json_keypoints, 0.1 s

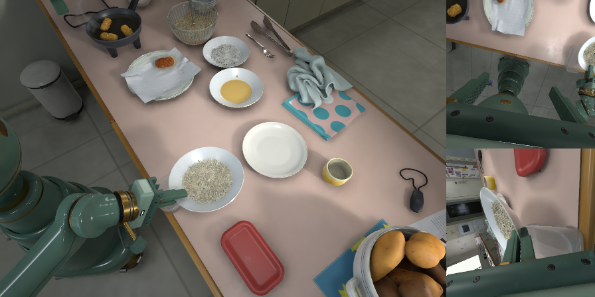R 429 -400 109, 82 -11 -55, -56 -8 -82, 4. L 411 -24 423, 0 0 -100, 0 -100 0, 110. Camera 385 -633 697, 30 41 -86, 82 -58 1
{"right": {"points": [330.3, -386.7, 175.3, 435.9, -399.5, 118.6, 422.6, -401.5, 99.1]}, "left": {"points": [411.5, -23.6, 543.1, 411.4, -88.8, 423.2, 411.3, 41.2, 423.1]}}

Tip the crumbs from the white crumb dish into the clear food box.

{"right": {"points": [311.1, -430.0, 175.4, 416.7, -440.1, 118.4, 405.6, -442.7, 102.0]}, "left": {"points": [411.1, -23.6, 543.3, 411.1, -88.6, 423.3, 411.0, 41.4, 423.3]}}
